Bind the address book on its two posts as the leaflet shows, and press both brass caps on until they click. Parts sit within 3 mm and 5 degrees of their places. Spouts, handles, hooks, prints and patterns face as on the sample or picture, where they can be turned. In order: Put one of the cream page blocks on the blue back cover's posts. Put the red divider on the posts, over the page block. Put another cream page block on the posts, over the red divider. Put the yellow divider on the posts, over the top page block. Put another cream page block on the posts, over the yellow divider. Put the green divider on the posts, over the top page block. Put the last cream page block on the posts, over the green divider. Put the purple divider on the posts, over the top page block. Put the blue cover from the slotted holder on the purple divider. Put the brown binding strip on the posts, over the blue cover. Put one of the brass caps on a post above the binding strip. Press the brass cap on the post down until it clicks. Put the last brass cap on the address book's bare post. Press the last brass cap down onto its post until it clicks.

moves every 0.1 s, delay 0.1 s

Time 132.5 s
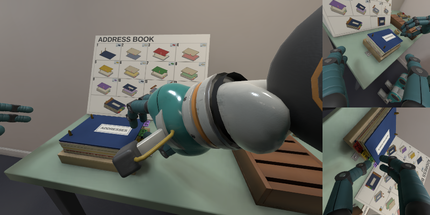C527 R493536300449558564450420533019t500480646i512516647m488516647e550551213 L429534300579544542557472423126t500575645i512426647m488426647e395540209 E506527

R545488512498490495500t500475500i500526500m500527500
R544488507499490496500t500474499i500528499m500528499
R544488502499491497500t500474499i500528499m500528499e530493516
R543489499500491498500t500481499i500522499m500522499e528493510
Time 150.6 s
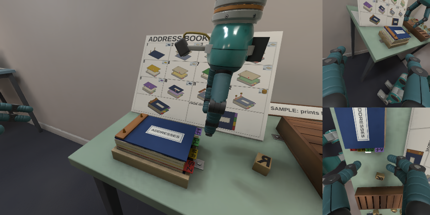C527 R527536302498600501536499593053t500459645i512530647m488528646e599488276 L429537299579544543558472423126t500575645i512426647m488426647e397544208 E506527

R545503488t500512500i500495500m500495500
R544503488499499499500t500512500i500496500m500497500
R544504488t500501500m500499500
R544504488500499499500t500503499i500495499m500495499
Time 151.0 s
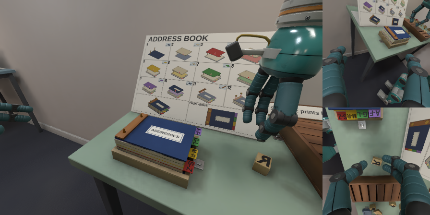C527 R544537297498600502535499594033t500471645i512521647m488521646e616487264 L429537299579544543558472423126t500575645i512426647m488426647e397544208 E506527

R545503487t500502500i500499500m500501500
R544503488499499500500t500505499i500498499m500498499e528482462
R544503488499498500500t500502500i500501500m500500501
R544503488i500499500m500499500
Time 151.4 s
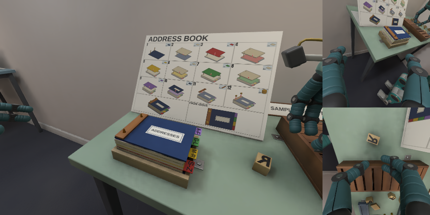C527 R566539292498600501533500594025t500477645i512518646m488519646e629481248 L429537299579544543558472423126t500575645i512426647m488426647e397544208 E506527

R544503488500499499500t500503500i500498500m500497500
R545503488500499499500t500499500i500501500m500499500
R545503488t500503499i500499499m500498499
R544503488500499500500t500501501i500502501m500502501
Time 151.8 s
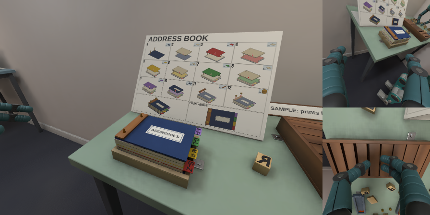C527 R585541286499600501531500595021t500479645i512517646m488517646e637472231 L429537299579544543558472423126t500575645i512426647m488426647e397544208 E506527

R544502487500498499500i500502501
R544501488m500502501
R544501488499499500500m500501500
R544501488499499500500
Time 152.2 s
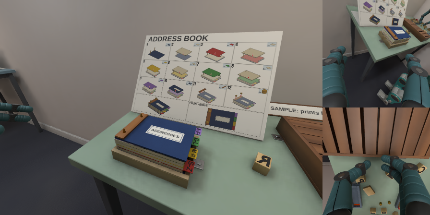C527 R605542281499600501529499596022t500479646i512519647m488519647e639461217 L429537299579544543558472423126t500575645i512426647m488426647e397544208 E506527

R544501488500499499500
R544501487500499499500
R544500487500498500500
R545500488
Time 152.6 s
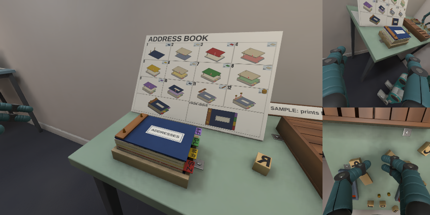C527 R624542276499600500528500596022t500480646i512519647m488519647e637452209 L429537299579544543558472423126t500575645i512426647m488426647e397544208 E506527

R545501488500499499500
R544502488500499499500
R544502488
R544504487500499499500
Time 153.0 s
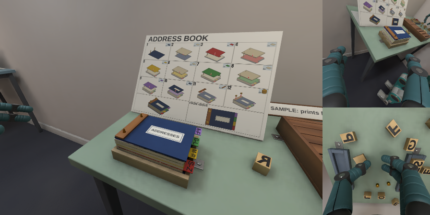C527 R643543271499600500526500596022t500480646i512519647m488519647e636447205 L429537299579544543558472423126t500575645i512426647m488426647e397544208 E506527

R544504488500498499500
R544506488
R544507488500499500500
R543508488500499500500
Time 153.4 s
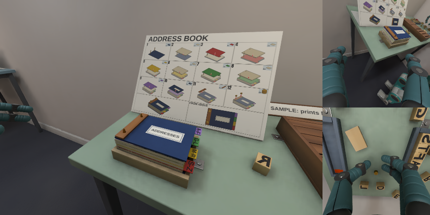C527 R663545266500600500525500597022t500480646i512519647m488519647e636449205 L429537299579544543558472423126t500575645i512426647m488426647e397544208 E506527

R540508489500498499500
R530507491
R519504494
R509501497
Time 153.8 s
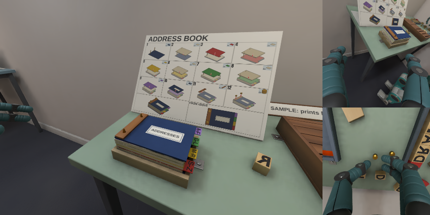C527 R678548261500600500523500597022t500480646i512519647m488519647e638455208 L429537299579544543558472423126t500575645i512426647m488426647e397544208 E506527

hold
R500500501
hold
R500501500
R498505499500498500500
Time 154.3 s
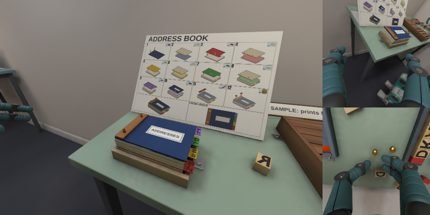C527 R681549260500600500523500597022t500480646i512519647m488519647e638456208 L429537299579544543558472423126t500575645i512426647m488426647e397544208 E506527

R495511499500496500500
R494516499500495500500
R494519499499496500500
R497519499
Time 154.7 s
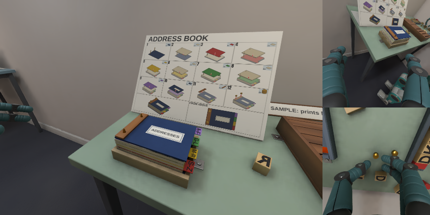C527 R680553260500600501518499598022t500480646i512519647m488519647e639457208 L429537299579544543558472423126t500575645i512426647m488426647e397544208 E506527

R499517500500499500500
R500512500
R500508500
hold
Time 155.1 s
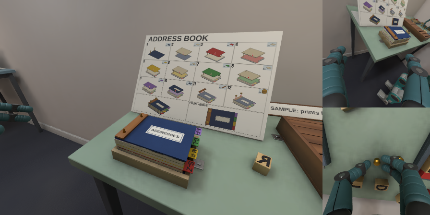C527 R679560260500600500516500599022t500480646i512519647m488519647e639461209 L429537299579544543558472423126t500575645i512426647m488426647e397544208 E506527

hold
R500502500
hold
Rt500505500i500495500m500495500
hold
Rt500506500i500494500m500495500
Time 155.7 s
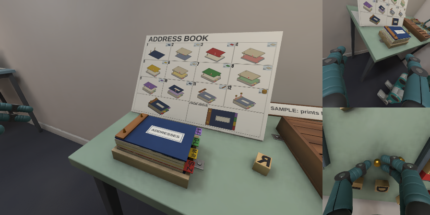C527 R679560260500600500516500599019t500481646i512517647m488517647e640462209 L429537299579544543558472423126t500575645i512426647m488426647e397544208 E506527

Rt500506500i500494500m500494500
Rt500506500i500494500m500495500
Rt500506500i500494500m500494500
Rt500502499i500499499m500499499
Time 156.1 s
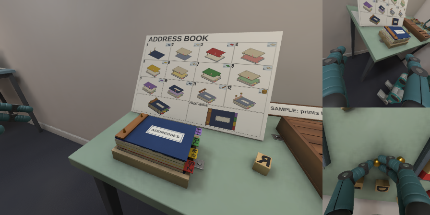C527 R679560259500600500516500599009t500486646i512511647m488512647e640462209 L429537299579544543558472423126t500575645i512426647m488426647e397544209 E506527

Rt500505497i500497498m500497498
Rt500509496i500494497m500494497
Rt500511495i500493497m500492497
Ri500493497
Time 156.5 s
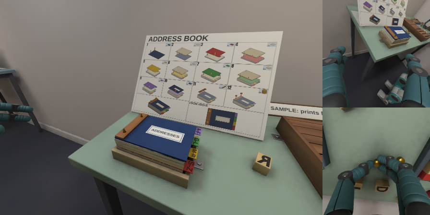C527 R679561260500600500516500599006t500487645i512510646m488511646e640462209 L429537299579544543558472423126t500575645i512426647m488426647e397544208 E506527

Rt500510496
hold
hold
R500498500
R499495501
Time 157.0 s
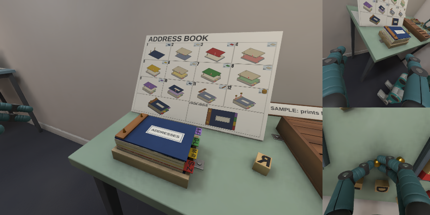C527 R679561260500600500516500599005t500488645i512509646m488510646e640462209 L429537299579544543558472423126t500575645i512426647m488426647e397544208 E506527

R496488501
R491482502
R482479506
R472480509
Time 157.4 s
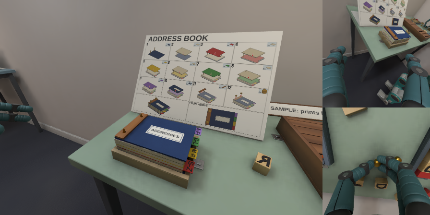C527 R677556260500600500516500599005t500488645i512510646m488510646e639458208 L429537299579544543558472423126t500575645i512426647m488426647e397544208 E506527

R464483512
R459486513
R457488513
R456490513
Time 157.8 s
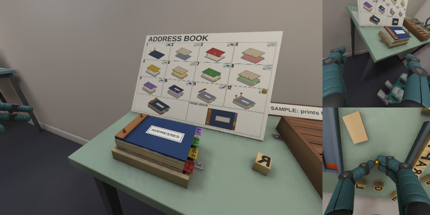C527 R662548265501600500516500599005t500488645i512510646m488510646e637450206 L429537299579544543558472423126t500575645i512426647m488426647e397544208 E506527

R456492514
R456493514
R457494514
R457494514
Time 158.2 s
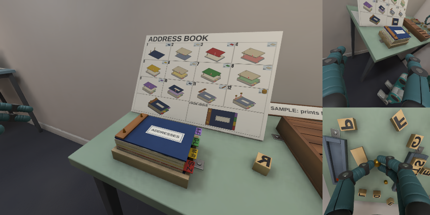C527 R643544270501600500516500599005t500488645i512510646m488510646e636448206 L429537299579544543558472423126t500575645i512426647m488426647e397544208 E506527

R456495514
R455495514
R455496514500500501500
R455496514e504518517
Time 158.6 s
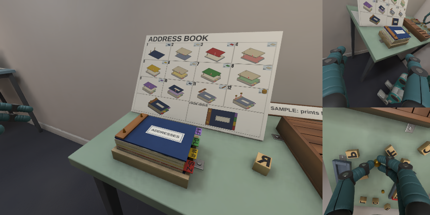C527 R624542277501600500515500599005t500488645i512510646m488510646e637452209 L429537299579544543558472423126t500575645i512426647m488426647e397544208 E506527

R454497514
R453496515
R453498514
R452497515500501501500
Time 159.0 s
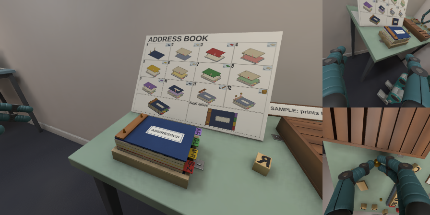C527 R607540282500600500515500599005t500488645i512510646m488510646e639462218 L429537299579544543558472423126t500575645i512426647m488426647e397544208 E506527

R452497516
R451497516
R451497515e483522544
R451497515e479518544
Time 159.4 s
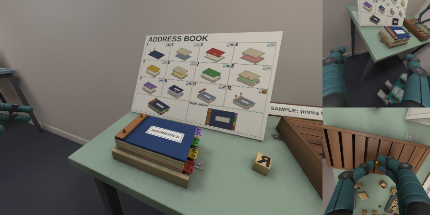C527 R583538289500600500516500599005t500488645i512510646m488510646e635475235 L429537299579544543558472423126t500575645i512426647m488426647e397544208 E506527

R452497515
R452498515
R452498515t500508497m500492497
R452498516
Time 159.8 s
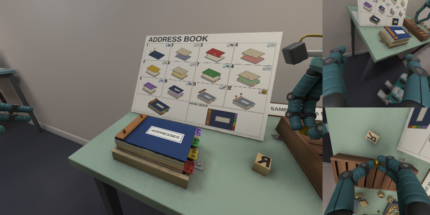C527 R562537295500600500516500599005t500488645i512510646m488510646e625483254 L429538299579544543558472423126t500575645i512426647m488426647e397544208 E506527

R451497516
R451497515
R451497515
R451498516
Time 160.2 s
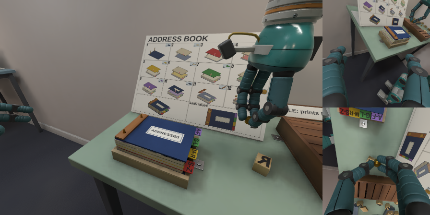C527 R541536302500600500516500599005t500488645i512509646m488510646e608487270 L429538299579544543558472423126t500575645i512426647m488426647e397544208 E506527

R450498516
R451497516e455496523
R451497516e455494520
R451497516
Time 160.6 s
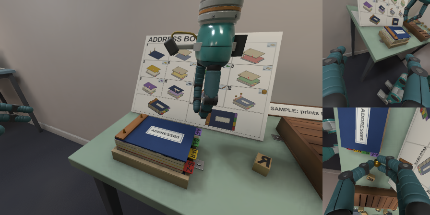C527 R520535309501600500516500599005t500488645i512509646m488510646e589487281 L429538299579544543558472423126t500575645i512426647m488426647e397544208 E506527

R450497515
R452497515501500501500
R457499514
R464501512
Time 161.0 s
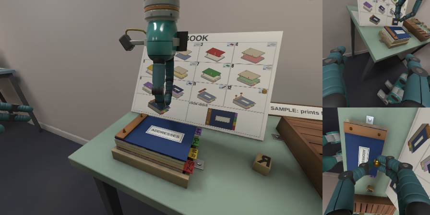C527 R501534314501600500516500599005t500488645i512509646m488510646e567485287 L429537299579544543558472423126t500575645i512426647m488426647e397544208 E506527

R477503507
R489504503
R497503501
R499501501
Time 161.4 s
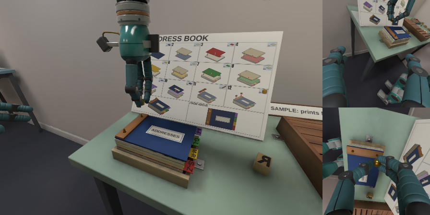C527 R487535318500600500516500599005t500488645i512509646m488510646e556484288 L429537299579544543558472423126t500575645i512426647m488426647e397544208 E506527

hold
R500500500
R500501500
R500507500
R499512500499500500500
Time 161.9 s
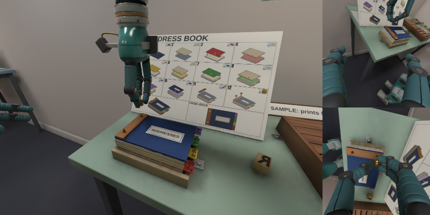C527 R487535319500600501516499599005t500488645i512509646m488510646e556484288 L429537299579544543558472423126t500575645i512426647m488426647e397544208 E506527

R499512500
R499509500
R499508500
R500507500
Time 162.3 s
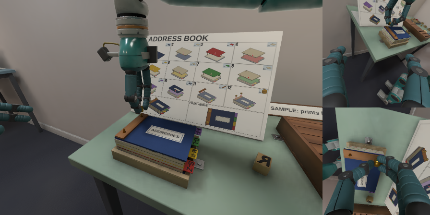C527 R487540319500600500516500599005t500488645i512509646m488510646e555487287 L429537299579544543558472423126t500575645i512426647m488426647e397544208 E506527

R500506500
R500505500
R500503500
R500502500
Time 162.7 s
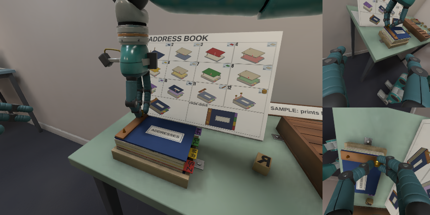C527 R487542319500600500516500599005t500488645i512509646m488510646e555488287 L429537299579544543558472423126t500575645i512426647m488426647e397544208 E506527

R499501500
hold
hold
Rt500507498i500495499m500494498
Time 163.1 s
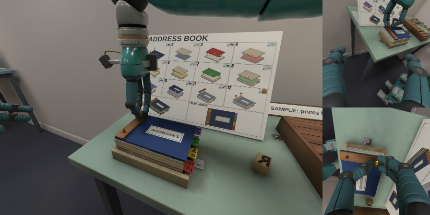C527 R487543319500600500516500599005t500488645i512509646m488510646e555488287 L429537299579544543558472423126t500575645i512426647m488426647e397544208 E506527

Rt500502499i500498499m500498499
Rt500499500i500501500m500501500
Rt500498500i500502500m500502500
Rt500497500i500503500m500503500
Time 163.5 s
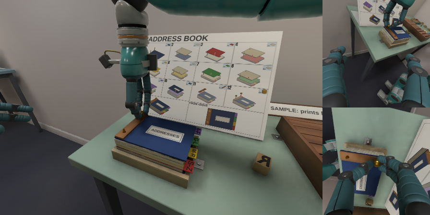C527 R487543319500600500516500599008t500486646i512511646m488512647e555488287 L429537299579544543558472423126t500575645i512426647m488426647e397544208 E506527

Rt500497500i500504500m500503500
hold
Rm500502500
R501499500m500501500
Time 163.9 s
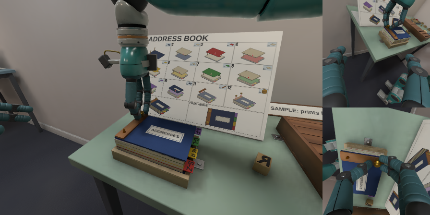C527 R486543319500600500516500599014t500483646i512514646m488514647e555488287 L429537299579544543558472423126t500575645i512426647m488426647e397544208 E506527

R501496500i500501500m500501500
R500492500i500501500m500501500
R500489501i500501500
R501490502501500500500i500501500
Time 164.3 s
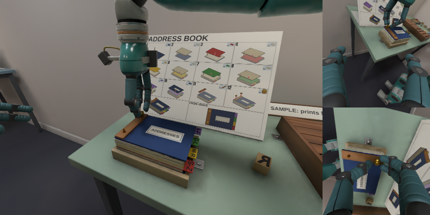C527 R486541319500600500516500599016t500483646i512515647m488516647e555488287 L429537299579544543558472423126t500575645i512426647m488426647e397544208 E506527

R501494502
hold
hold
Rt500505500i500496500m500496500
Ri500495500m500495500
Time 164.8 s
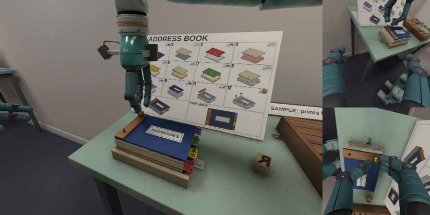C527 R487538319500600501516499599016t500483646i512516647m488516647e555486287 L429537299579544543558472423126t500575645i512426647m488426647e397544208 E506527

Rt500505500i500495500m500495500
Rt500505500i500495500m500495500
Rt500505500i500495500m500495500
Rt500505500i500495500m500495500
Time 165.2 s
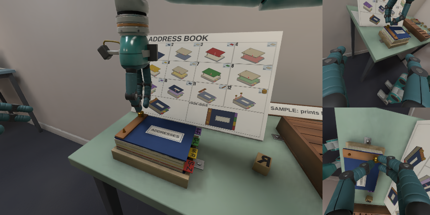C527 R487538319500600501516499599005t500489646i512511647m488511647e555486287 L429537299579544543558472423126t500575645i512426647m488426647e397544208 E506527

R500501500t500504500i500495500m500495500
R500503500t500504499i500497499m500497499
R500505500t500507497i500495498m500494498
R500508500t500510495i500492496m500492496e501500500
